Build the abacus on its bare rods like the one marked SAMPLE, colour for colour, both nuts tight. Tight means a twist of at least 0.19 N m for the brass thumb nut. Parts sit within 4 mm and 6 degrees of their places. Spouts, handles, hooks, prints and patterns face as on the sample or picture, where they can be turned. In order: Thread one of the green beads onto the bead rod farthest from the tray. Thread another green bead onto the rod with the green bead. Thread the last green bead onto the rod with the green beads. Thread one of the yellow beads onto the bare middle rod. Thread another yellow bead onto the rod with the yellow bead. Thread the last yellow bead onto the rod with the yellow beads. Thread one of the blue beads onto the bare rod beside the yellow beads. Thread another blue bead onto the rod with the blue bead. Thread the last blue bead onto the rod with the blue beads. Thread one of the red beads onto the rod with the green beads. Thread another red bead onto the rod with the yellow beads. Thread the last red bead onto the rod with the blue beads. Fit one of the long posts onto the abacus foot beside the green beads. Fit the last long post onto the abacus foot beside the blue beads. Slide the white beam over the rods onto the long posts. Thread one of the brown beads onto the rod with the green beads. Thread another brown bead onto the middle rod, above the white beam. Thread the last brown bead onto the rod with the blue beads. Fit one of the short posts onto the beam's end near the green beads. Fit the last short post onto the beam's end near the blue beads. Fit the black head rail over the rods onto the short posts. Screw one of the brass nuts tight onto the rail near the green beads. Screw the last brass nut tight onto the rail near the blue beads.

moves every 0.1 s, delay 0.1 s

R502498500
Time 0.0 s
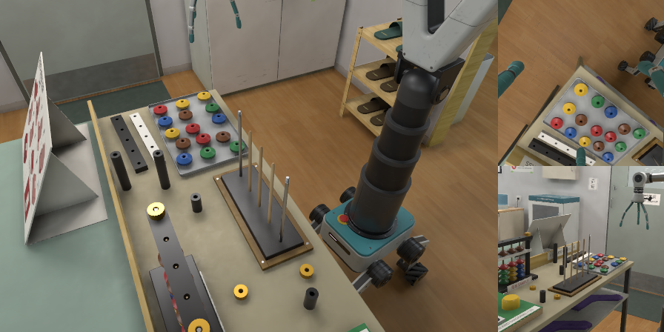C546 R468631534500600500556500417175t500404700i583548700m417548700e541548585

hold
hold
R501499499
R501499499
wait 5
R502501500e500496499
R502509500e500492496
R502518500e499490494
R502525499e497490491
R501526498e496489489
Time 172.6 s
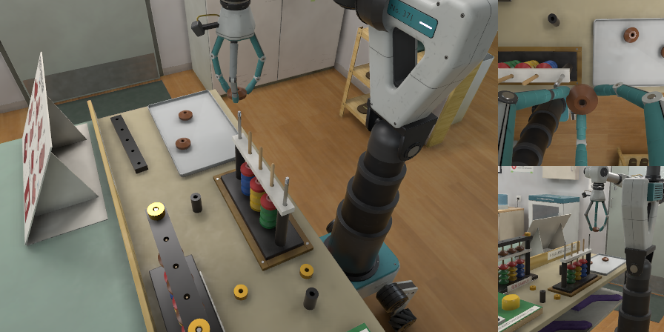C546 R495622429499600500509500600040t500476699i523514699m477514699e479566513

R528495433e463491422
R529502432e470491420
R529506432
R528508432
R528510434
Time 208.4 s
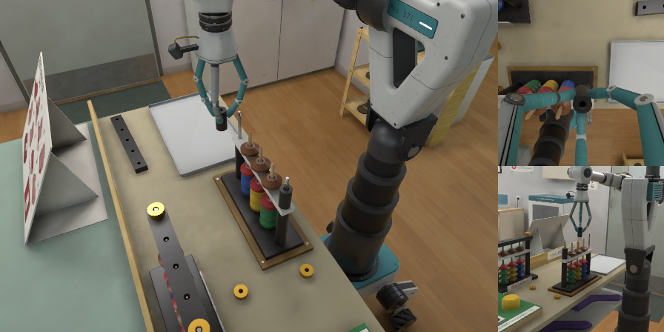C546 R488622416499600500509501600020t500485699i515509699m486509699e473563502

R529481523
R522498516
R513504509
R507503503500500499500
hold
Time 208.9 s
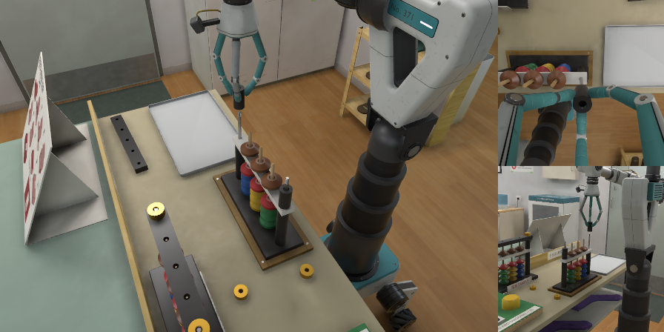C546 R495618423499600500509500600020t500485699i516508699m486509699e476562507

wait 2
R501499499i483489493
hold
R501502499501500501500
R501507498502500502500
R501511497
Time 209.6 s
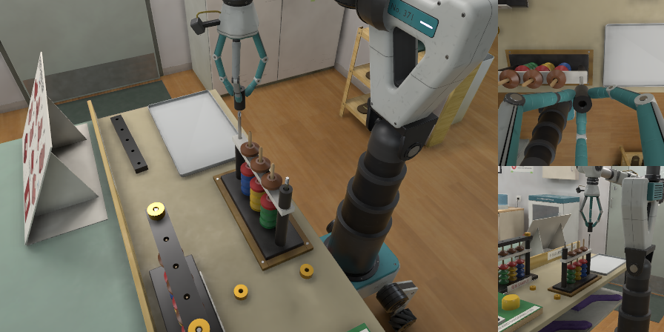C546 R495619423499600500509500600020t500485699i515509699m486509699e475562507

R501514498
R501519499
R501526500
R501535500e504513507
R501543499
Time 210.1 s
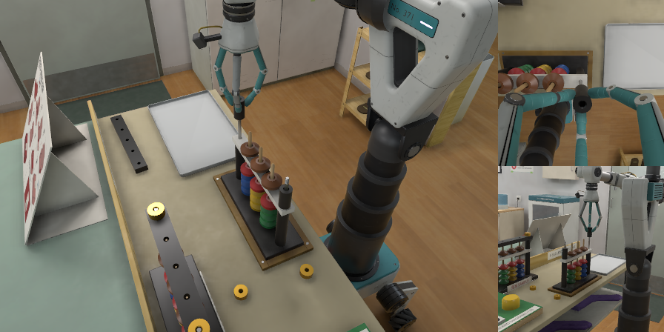C546 R495628423498600502509499600020t500485699i515509699m486509699e475566506

R502543499
R502536500
R502524500
hold
R502505499
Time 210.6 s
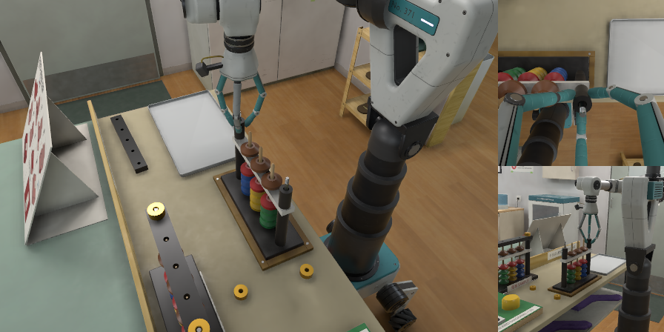C546 R495641423499600502509499600020t500485699i515509699m486509699e475571507

hold
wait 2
R501497499t500509497i486491495m511493496
R501496499t500503499i495497499m504498499
R501495499t500499500i501500500m500501500
R501493500t500499500i501501500m499501500
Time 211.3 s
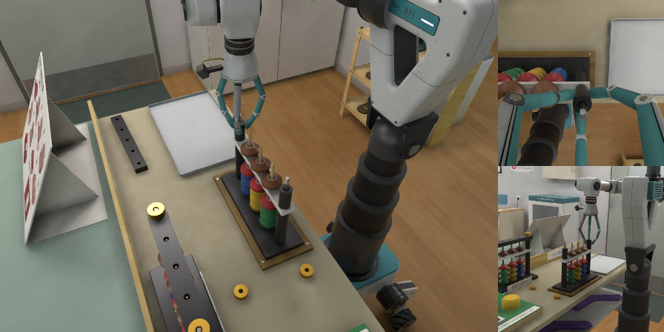C546 R495641423498600501509499600022t500484699i516509700m485509699e475571507

R499483501t500498500i501501500m499501500
R494473503t500498500i502501500m498501500
R479470509t500494500i505502500m495502500
R462476517500499500500t500489500i509505500m489506500
R449491523t500484501i512507500m484508500
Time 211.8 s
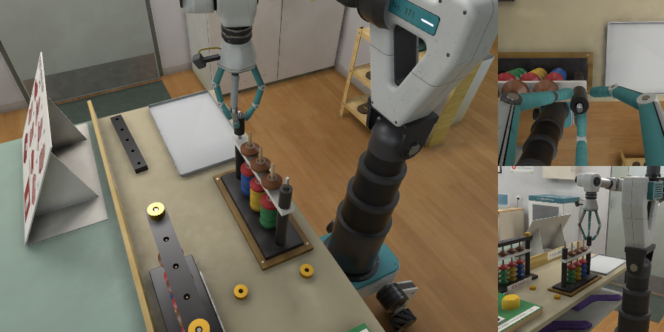C546 R492634424498600501509499600035t500478699i521512700m479513700e477568511

R442506526500498500500t500483501i514509500m483509500
R441518527t500484500i514508500m487507500
R440524527500498500500i509505500m494503500
R440526527
R440526528500498501500e512505515
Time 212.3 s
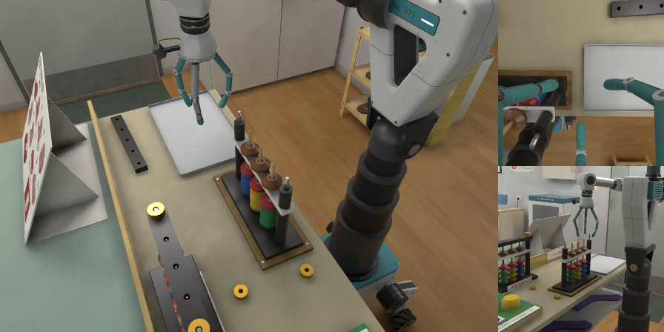C546 R468637434500600501507499600079t500454699i540523700m460523699e484571521

R441526527
R441526528500498501500
R441526527
R440526527
R440526527500499501500
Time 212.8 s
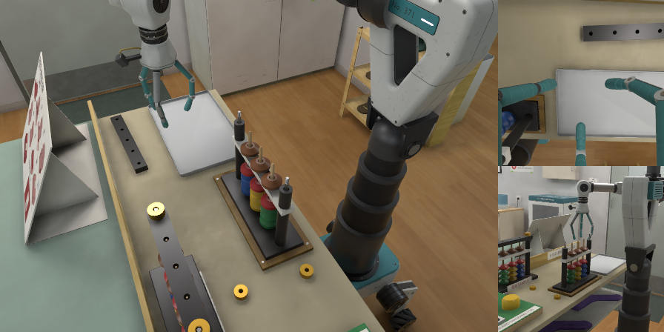C546 R444648445500600501504499600080t500454699i540523700m460523700e486573523

R441526527500498501500
R442527527
R443528526
R446531524500499501500
R451534522500499501500
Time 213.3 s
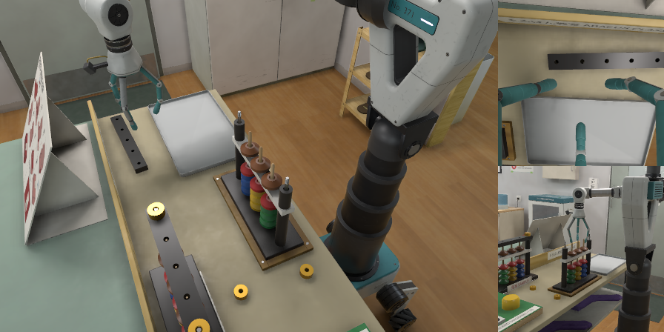C546 R420660456500600501503499600080t500454699i540523700m460523700e482577518

R464534517
R476531512500499501500
R489520506
R496510502
hold
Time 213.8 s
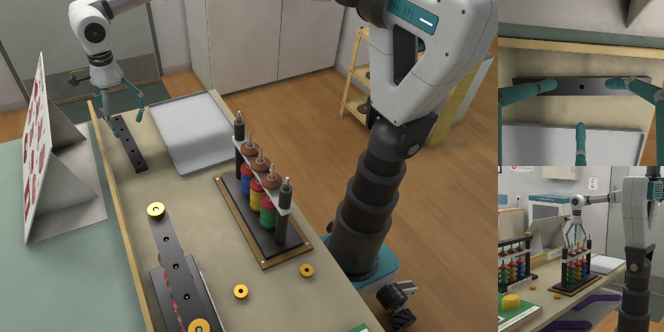C546 R408672462501600500501500600080t500454699i540523700m460523700e479582512

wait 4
R502498499
hold
hold
Rt500499500m507496500
hold
Rm507496500
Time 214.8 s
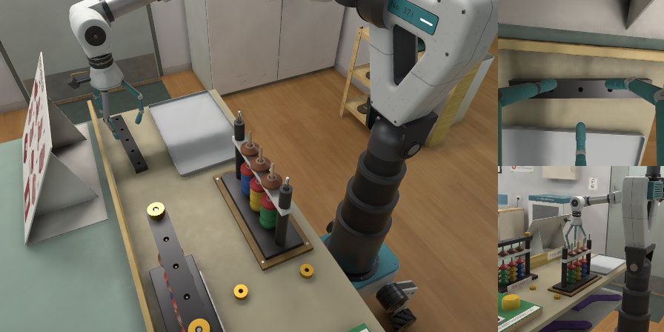C546 R407672462500600500501500600077t500453699i540523700m463521700e479582512

Rm506497500
hold
hold
hold
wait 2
R502508499e498501497
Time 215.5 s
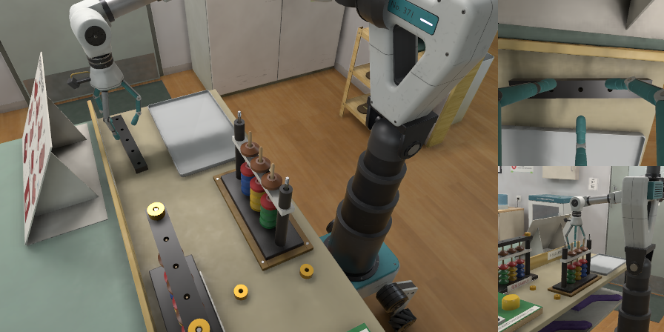C546 R407672462500600500501500600072t500453699i540523700m471517700e479582512

R502519499499500500500
R502530499
R502534499
R502532499
R502527499
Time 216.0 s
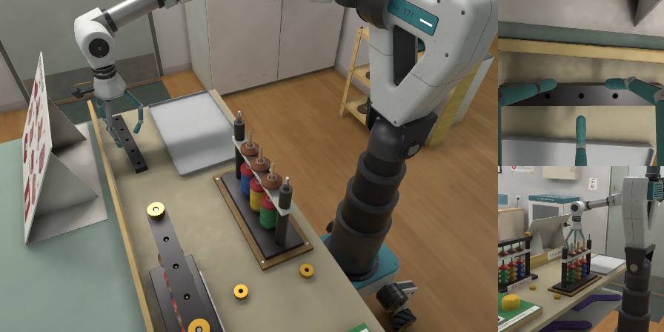C546 R408683461500600500501500600072t500453699i540523700m471517700e479585511

R501517499
hold
hold
hold
hold
Rt500513500i489494500m510494500
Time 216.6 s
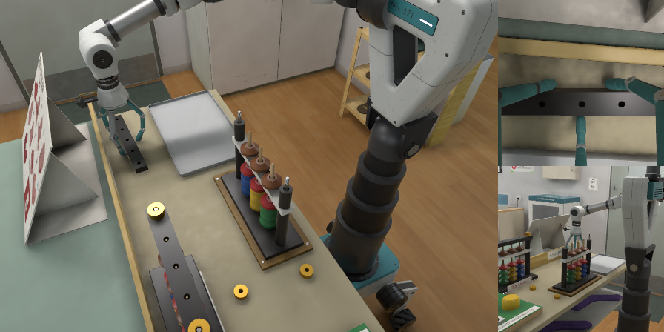C546 R408688461500600500501500600072t500453699i540523700m471517700e478587509

hold
Rt500510500
Rt500507500i494497499m507496499
Rt500509500i491496499m511493498
Rt500511499i489495498m514492497
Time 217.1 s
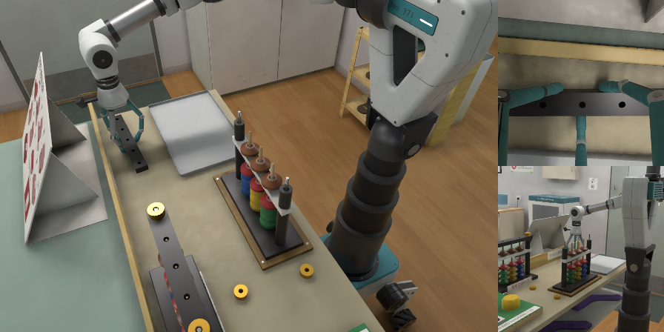C546 R408688461500600500501500600052t500465700i531517700m477514701e478587510

Rt500511498i488495498m515490496
Rt500510497i488496497m514489496
Ri489498497m513488496
hold
hold
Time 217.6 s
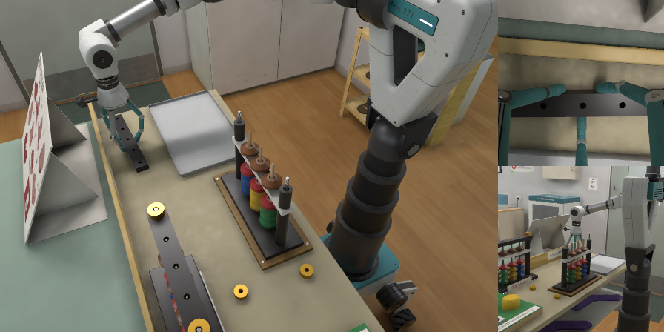C546 R408687461500600500501500600048t500468699i528515699m476514701e478587509

R505486497
R510473494
R521458487
R532451479500501500500
R543451472
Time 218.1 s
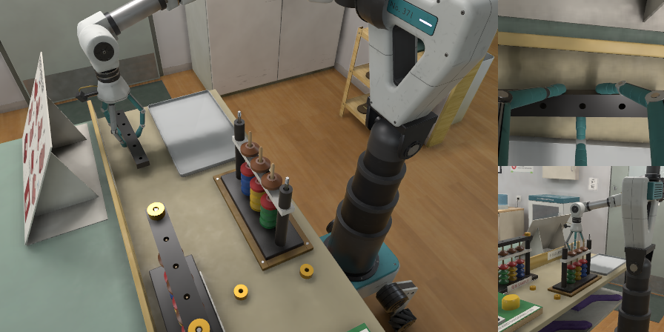C546 R412678458500600499501501600048t500468699i527515699m475514701e480583514

R549455467
R553459465500501499500
R555462464500502499500
R555463464
R556464464
